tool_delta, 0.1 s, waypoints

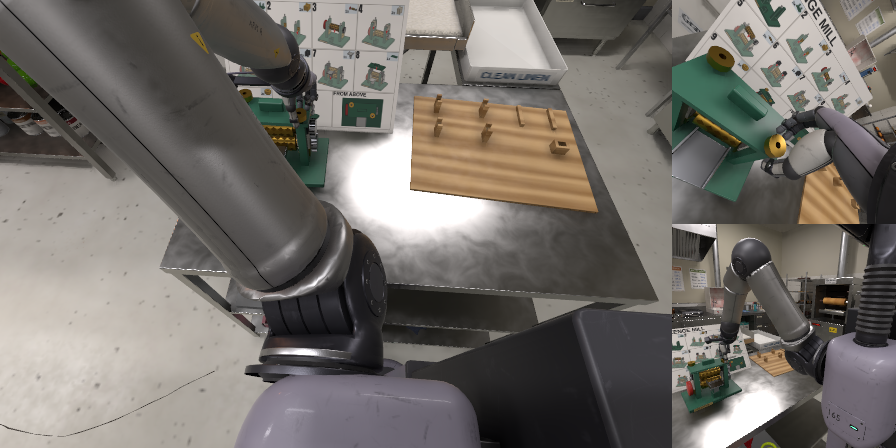R -72 411 488, 0 100 0, 24 0 97, 39, tips 12 13 104, 20 65 105, 5 65 105, -8 34 55. Base. Head -86 60. Camera 571, 0 87 50, 100 0 0

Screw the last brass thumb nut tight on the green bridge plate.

R500500500500500500501t499500500i500500500m500501500r500500500 B501500500
